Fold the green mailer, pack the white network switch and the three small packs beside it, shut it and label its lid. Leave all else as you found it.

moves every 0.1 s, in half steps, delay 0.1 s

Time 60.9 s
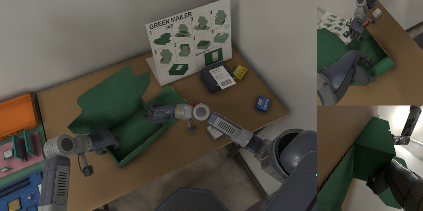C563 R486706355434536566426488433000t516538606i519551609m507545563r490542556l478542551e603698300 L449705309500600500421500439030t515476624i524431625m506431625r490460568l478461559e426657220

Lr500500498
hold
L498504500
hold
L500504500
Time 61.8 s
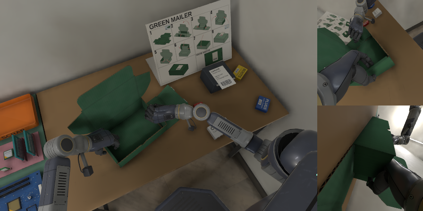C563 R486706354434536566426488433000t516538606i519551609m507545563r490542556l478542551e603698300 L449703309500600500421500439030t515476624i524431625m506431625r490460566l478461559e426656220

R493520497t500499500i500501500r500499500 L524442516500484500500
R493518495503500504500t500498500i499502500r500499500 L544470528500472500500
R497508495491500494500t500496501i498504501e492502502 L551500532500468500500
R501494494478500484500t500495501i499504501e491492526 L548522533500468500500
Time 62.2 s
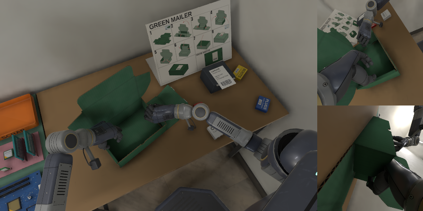C563 R486707354436542564426488434000t516536606i520553609m507545563r490542556l478542551e603697303 L456696314500600500432500426030t515476624i524431625m506431625r490460566l478461559e425652221

R504460497471498475500t500489501i498513500m500499505r500498502l500500503 L541542530502470500500
R506432499461496469500t500487502i498516499m500498507r500499506l500499503 L534560526502474500500
R511436502455500470500t501492501m500498507r500499506l501498506 L522574516500484500500e513530512
R515456505450508473500t501497500i499506499m499500506l500499503 L507578507500492500500e513532505
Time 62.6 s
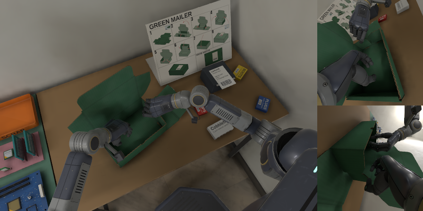C563 R488698354448571547424486437018t516523607i518569608m507543569r490540561l478540554e601687322 L463708320500600499447500415030t515476624i524431625m506431625r490460566l478461559e427656225

R520474508448512476500m499500505r500500502 L502564500e510526500
R522482510449512478500r500500502l500500502 L502542498e508520498
R525486511447514478500r500500502 L502520498
R527488513447514478500r500500502 Lt500498500
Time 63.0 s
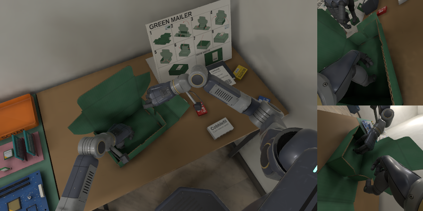C563 R493694355465592518415477452018t517523607i517571608m506543574r490540564l478540557e598677333 L463716320500600500448500414031t515476624i524431625m506431625r490460566l478461559e428660225

R533492522451512481500r500500502l500500501 L499514496t500492499i499503500m500503499r500500498l501500499
R541498530459510488500l500500501 Lt501486497i499506499m500506498r500500497l501500497
R559506547473506499500e518494498 Lt501483496i499507498m500507498r500500497
R579514566486502509500e528502488 L499514496t501488497i499506499m500504499r500500497l501500497
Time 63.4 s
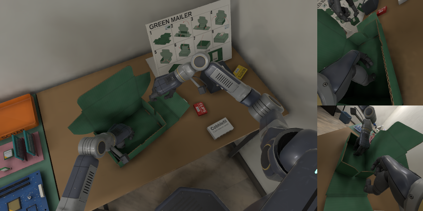C563 R503694361473596491410472466019t517523607i517571608m506543574r490540566l478540559e599674335 L464716321501600501448501415016t516465622i523433624m506436623r490460564l479461557e429660225

R584530571493500516500l501499501e525512483 Lt499511503i500497501m500495502r500500502l500500502
R576550562495500517500e513516483 Lr500500502
R549556539495500515500 Li501495502
R519552514495500513500 Lt499511502i501495502m500497501r500500502l500500502
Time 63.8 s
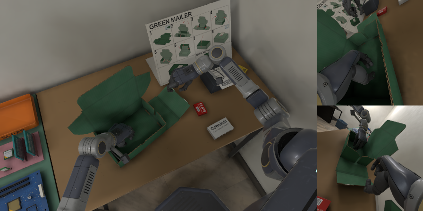C563 R518702374462591486414459468019t517523607i517571608m506543574r490540566l479539560e602677331 L464716321501600501448501415020t516468623i523433624m506433624r490460565l479461558e429660224

R500546498495500513500 Lt499512502m500497501r500500501
R492540491495500515500 Lt499512502i501495502
R483532485497500513500 Lt499511502i501494502m500497501
R475526477498500509500 Lt499511502
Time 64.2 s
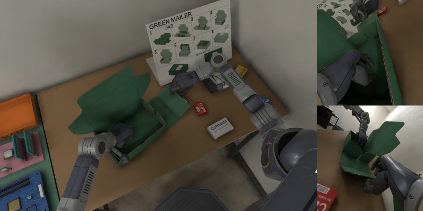C563 R517711373452586482420449470019t517523607i517571608m506543574r490540566l479539560e599683328 L463716321501600501448501414026t516473624i524433626m506430625r490460566l479461560e429660224

R480516482 Lt499511502i501493501
R490506492
R497500496500500500500 Lt499511501i501492500m501500500
hold
